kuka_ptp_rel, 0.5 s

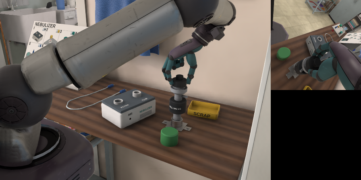R joints 47 63 59 62 -18 94 -115, 555 -113 175, 1 0 -100, -44 90 -1, 38, tips 17 20 124, 24 72 126, 6 73 125, -10 42 56, -22 41 51. Torso joints 677. Base. Camera -189 -396 489, 78 47 -41, 51 -86 -1

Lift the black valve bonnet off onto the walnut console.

PTP_REL {A1 -3.75, A2 1.09, A3 -0.39, A4 -3.46, A5 -4.47, A6 6.76, A7 -9.98}
GRIP(23.2)
SET_thumb({thumb_x -0.9, thumb_y -1.1, thumb_z 1.4})
SET_middle({middle_x 0.3, middle_y 0.9, middle_z 0.8})
